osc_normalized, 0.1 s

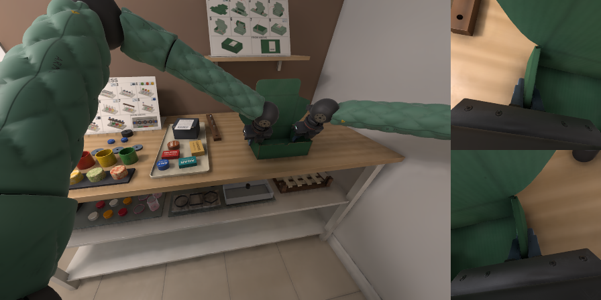R 841 -197 867, 48 17 -86, 34 -94 1, 9. L 765 15 867, 47 17 -86, 34 -94 0, 9. Base. Camera 144 16 1240, 81 17 -56, 20 -98 0

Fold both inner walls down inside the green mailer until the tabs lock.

[0.003, -0.001, -0.023, -0.012, -0.002, -0.003, 0.85, 0.000, 0.004, -0.027, 0.009, 0.008, 0.004, 0.85, 0.000, 0.000, 0.000]
